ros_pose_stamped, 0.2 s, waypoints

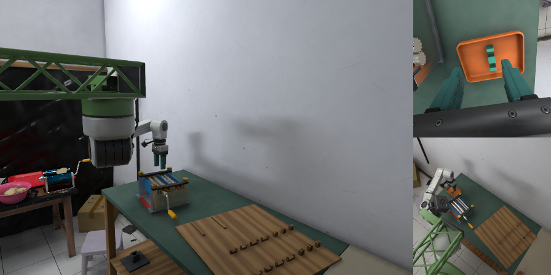R 797 394 113, 1 0 -100, 9 100 0, 57. Base. Camera -2 -701 569, 72 67 -21, 69 -73 4
pose: {position: {x: 0.7969, y: 0.3944, z: 0.1134}, orientation: {x: 0.047, y: 0.999, z: 0.001, w: 0.003}}
gripper: {position: 0.0574}
base: {forward: 0.0000, left: 0.0000, turn_left: 0.000}

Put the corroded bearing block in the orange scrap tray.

pose: {position: {x: 0.7879, y: 0.3859, z: 0.1360}, orientation: {x: 0.046, y: 0.999, z: -0.002, w: 0.002}}
gripper: {position: 0.0702}
base: {forward: 0.0001, left: 0.0000, turn_left: 0.000}
